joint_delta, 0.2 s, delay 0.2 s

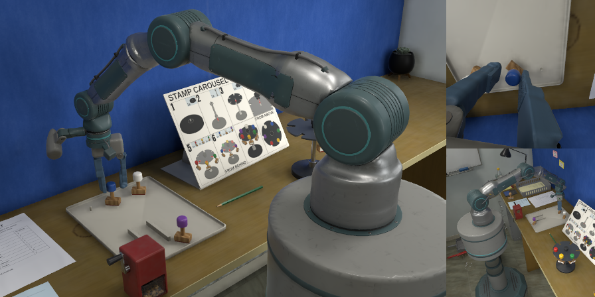R joints -17 72 57 -1 51 36, 718 203 64, 0 -1 -100, 33 94 -1, 37. Torso joints 260. Base. Camera -465 636 755, 74 -52 -43, -58 -81 -1

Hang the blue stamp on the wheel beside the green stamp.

R500497506500493500463 B500500500
